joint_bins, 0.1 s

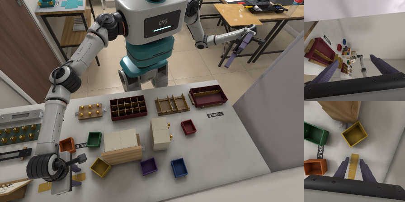R joints 72 56 -68 35 -102 86 -98, 495 -626 22, -1 0 -100, 97 -26 -1, 44. L joints 6 32 37 105 114 -98 -138, 409 300 238, 38 -92 -12, 14 -7 99, 128. Torso joints 384. Base. Camera 712 -424 744, -46 32 -83, 52 85 5

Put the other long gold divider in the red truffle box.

127 127 128 127 128 127 127 89 128 128 128 128 128 128 128 255 128 128 128 128
